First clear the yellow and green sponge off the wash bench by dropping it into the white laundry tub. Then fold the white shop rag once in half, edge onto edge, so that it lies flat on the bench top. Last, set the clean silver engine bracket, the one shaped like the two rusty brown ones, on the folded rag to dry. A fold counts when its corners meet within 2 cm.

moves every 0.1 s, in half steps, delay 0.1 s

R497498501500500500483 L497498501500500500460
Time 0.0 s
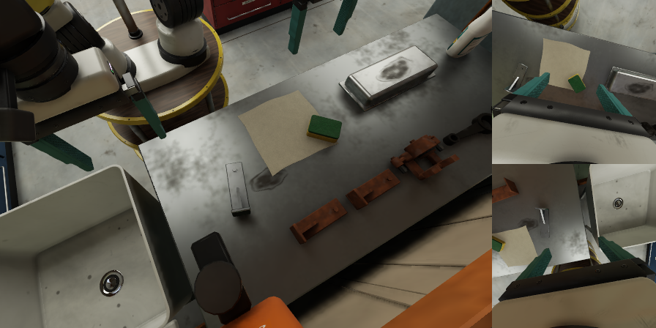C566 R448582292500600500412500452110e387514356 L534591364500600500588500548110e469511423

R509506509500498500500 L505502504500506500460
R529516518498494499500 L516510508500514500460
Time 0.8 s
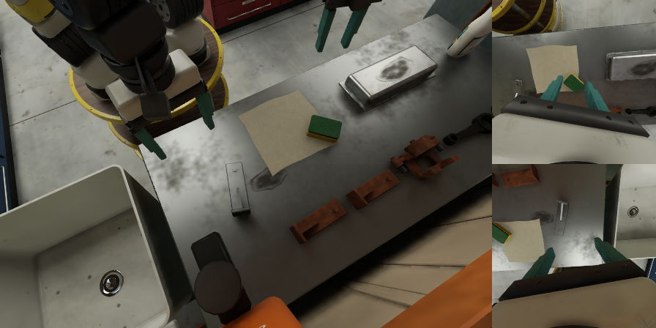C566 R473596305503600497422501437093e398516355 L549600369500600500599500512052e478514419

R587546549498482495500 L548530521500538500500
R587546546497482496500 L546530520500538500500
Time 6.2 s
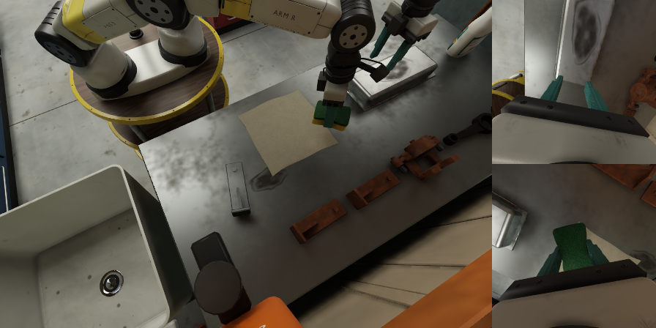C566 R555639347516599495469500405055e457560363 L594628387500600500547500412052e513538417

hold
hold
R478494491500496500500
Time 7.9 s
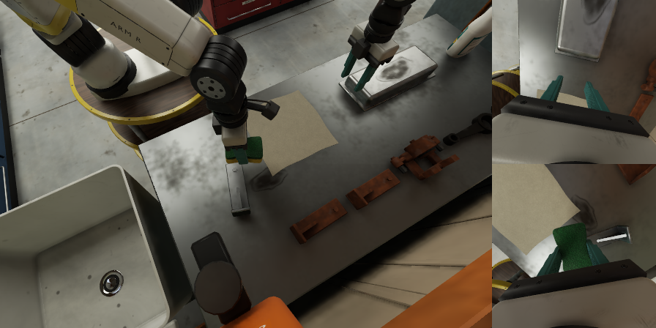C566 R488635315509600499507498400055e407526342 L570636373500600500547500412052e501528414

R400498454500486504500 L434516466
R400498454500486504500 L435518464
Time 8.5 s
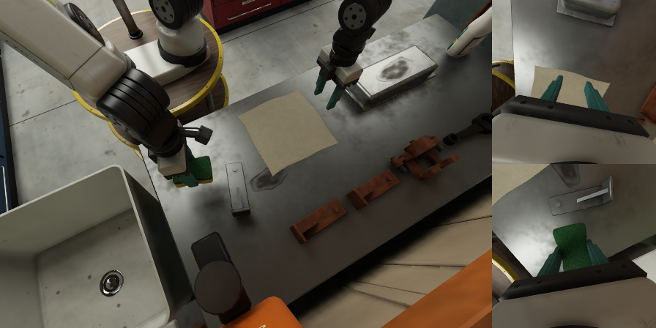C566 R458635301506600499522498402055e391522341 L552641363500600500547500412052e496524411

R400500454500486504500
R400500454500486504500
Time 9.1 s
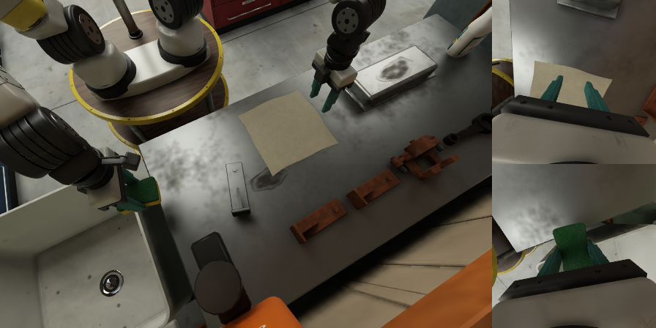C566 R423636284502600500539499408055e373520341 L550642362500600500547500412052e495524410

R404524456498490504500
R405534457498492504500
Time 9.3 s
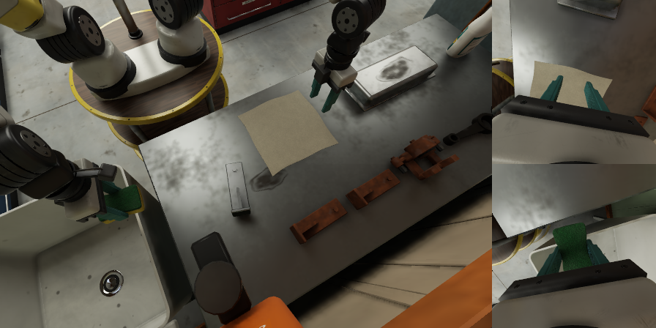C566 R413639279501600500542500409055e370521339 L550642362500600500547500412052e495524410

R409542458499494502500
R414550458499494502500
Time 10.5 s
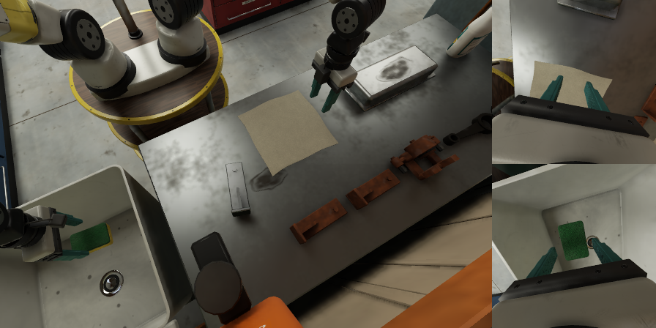C566 R381662263500600500546500411084e359534325 L550641362500600500547500412052e495524410

hold
hold
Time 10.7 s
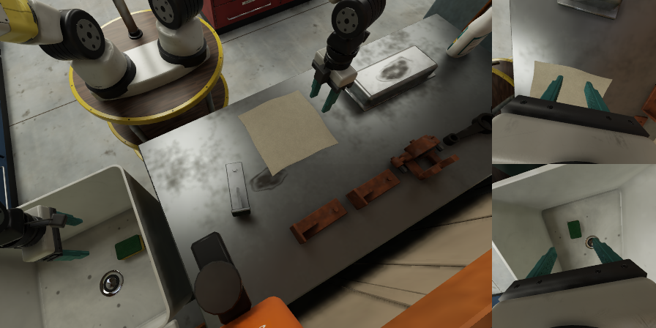C566 R381662263500600500546500411084e359534325 L550641362500600500547500412052e495524410

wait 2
R501500503 L501500503
hold
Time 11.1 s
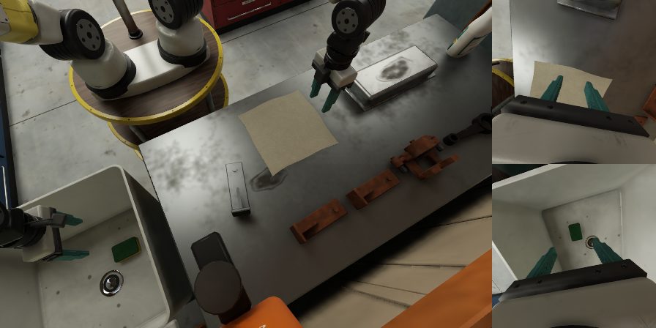C566 R381662263500600500546500411084e359534325 L550642362500600500547500412052e495524410

hold
hold
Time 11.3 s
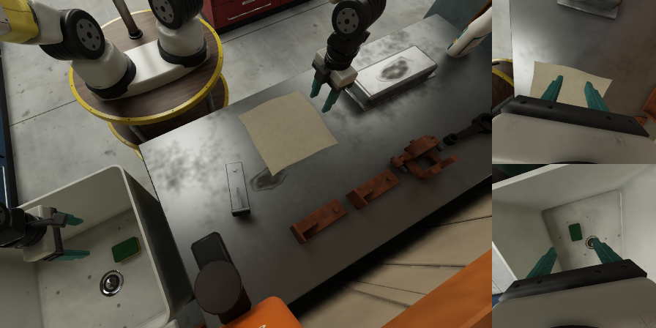C566 R382662263500600500546500411084e359534325 L550642362500600500547500412052e495524410

R513482511
R530464521
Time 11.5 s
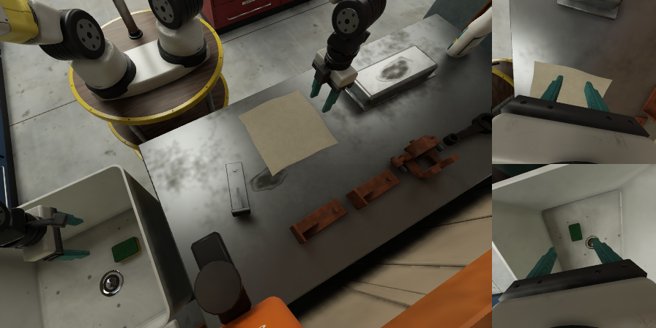C566 R382662263500600501546500411084e359534325 L550642362500600500547500412052e495524410

R545444531 L499500502
R557434539
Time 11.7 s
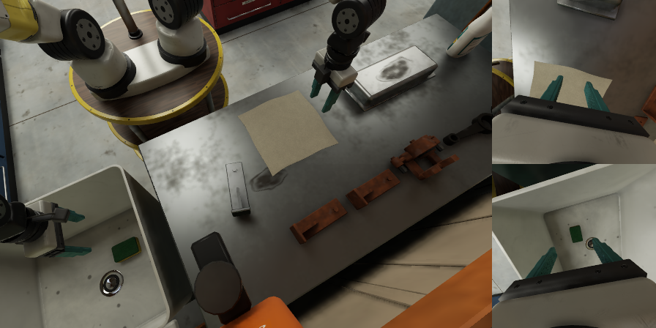C566 R387655267500600500546500411084e361529329 L550642362500600500547500412052e495524410

R566432543
R571436545
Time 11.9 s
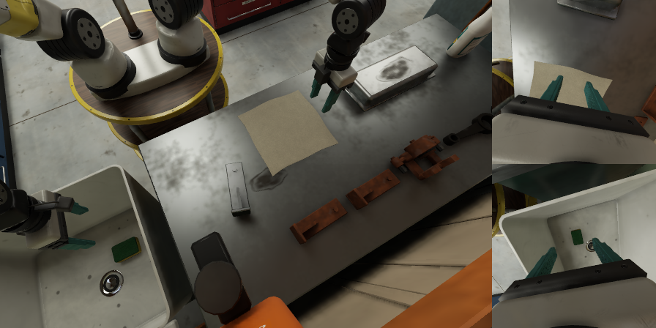C566 R394647271500600500546500411084e364525334 L550642362500600500547500412052e495524410

R579444549
R582454551500500500468
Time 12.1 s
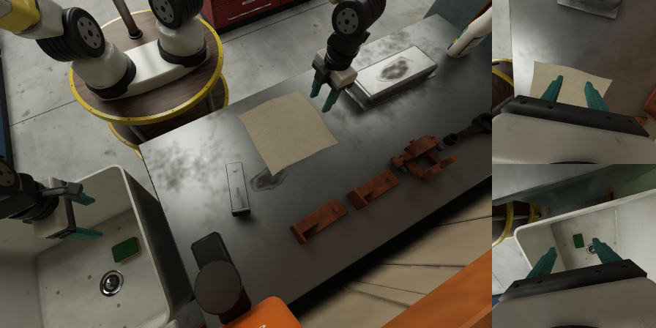C566 R403641276500600500546500411084e367522339 L550642362500600500547500412052e495524410

R585468554
R588478556
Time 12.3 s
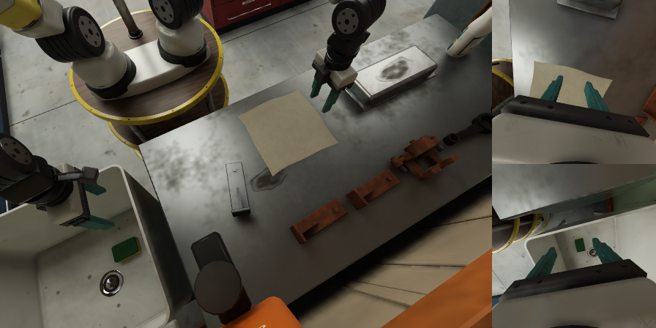C566 R412637282500600500546500411078e370520342 L550642362500600500547500412052e495524410

R590488557
R590496557
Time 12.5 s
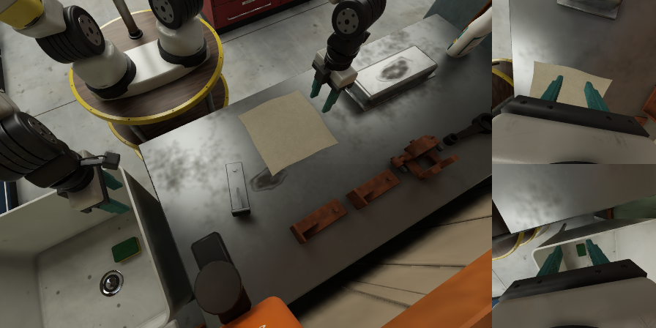C566 R422636288499600500546500411052e374519343 L550642362500600500547500412052e495524410

R590500557
R590500557
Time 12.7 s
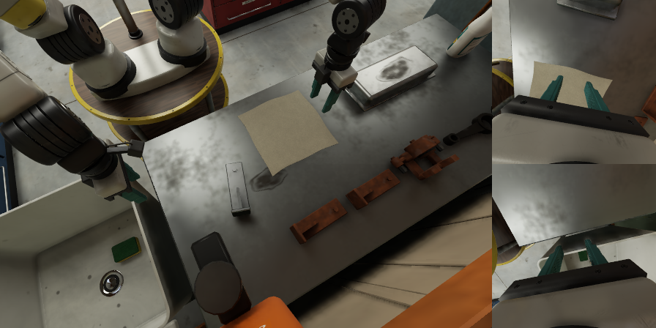C566 R433636294499600500546500411052e378519343 L550642362500600500547500412052e495524410

R590500557e538508490
R590500557
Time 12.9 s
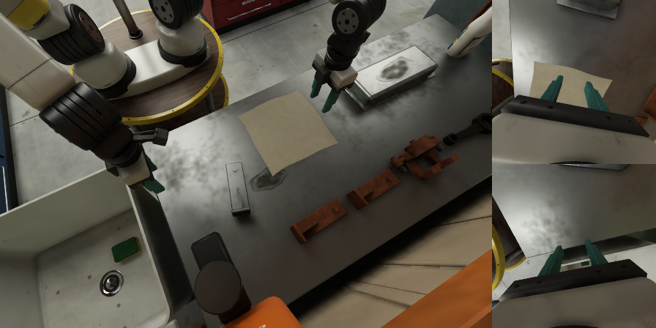C566 R443636300499600500546500411052e382520343 L550642362500600500547500412052e495524410

R590500557
R590498557
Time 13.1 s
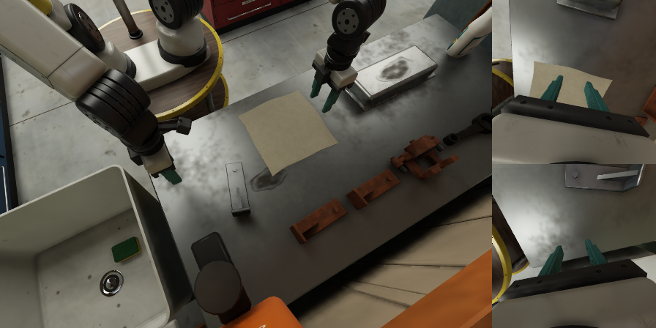C566 R453636306499600500546500411052e388521342 L550642362500600500547500412052e495524410

R588500556
R588500558
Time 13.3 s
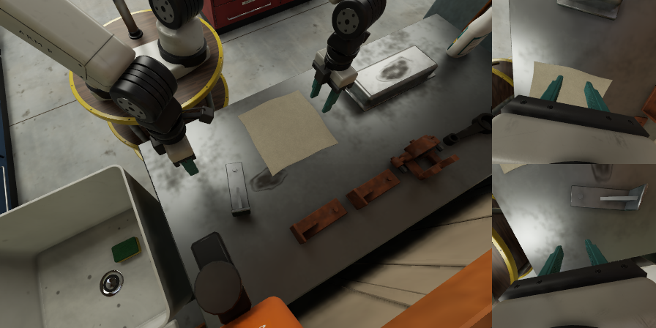C566 R463636313499600500546500411052e394522342 L550642362500600500547500412052e495524410

R590500557
R590500557
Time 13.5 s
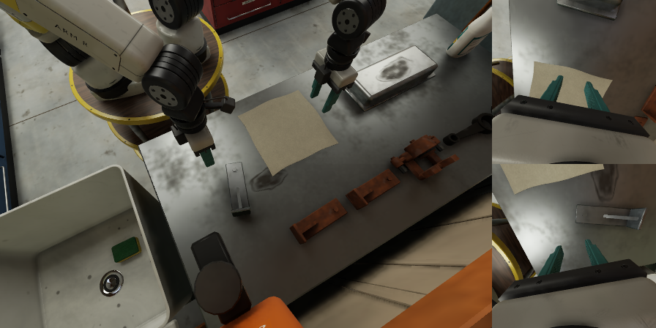C566 R470637317499600500546500411052e397523342 L550642362500600500547500412052e495524410

R588502556
R588504556
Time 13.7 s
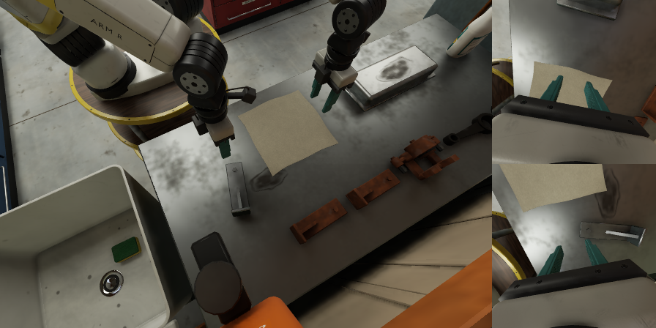C566 R483637325499600500546500411052e408526342 L550642362500600500547500412052e495524410

R585512554
R578520551
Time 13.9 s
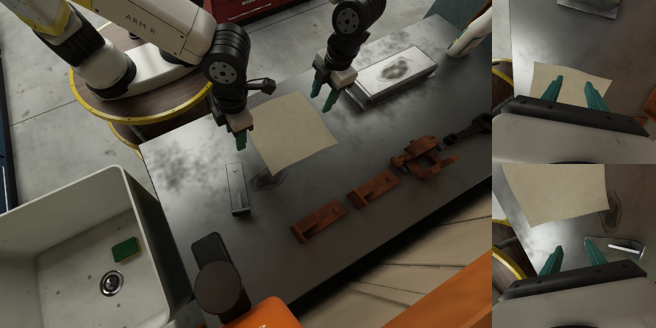C566 R493638331499600500546500411052e415530343 L550642362500600500547500412052e495524410

R561520540
R544516528
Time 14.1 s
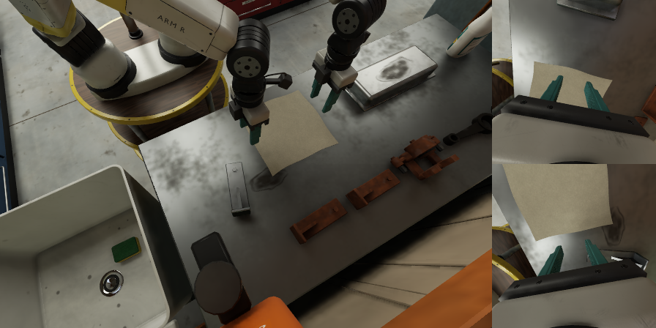C566 R500641335499600500546500411052e422533344 L550642362500600500547500412052e495524410

R522508515
hold
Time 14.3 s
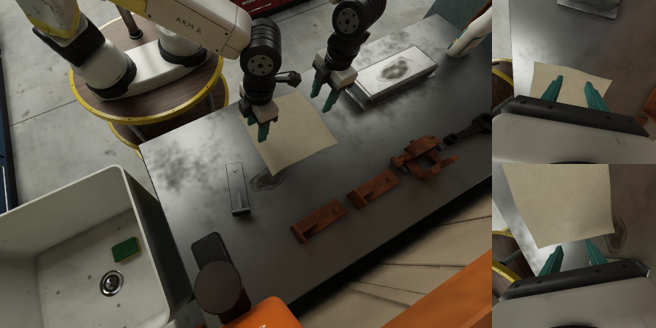C566 R503642337499600500546500411052e425534345 L550642362500600500547500412052e495524410

R497498501
hold
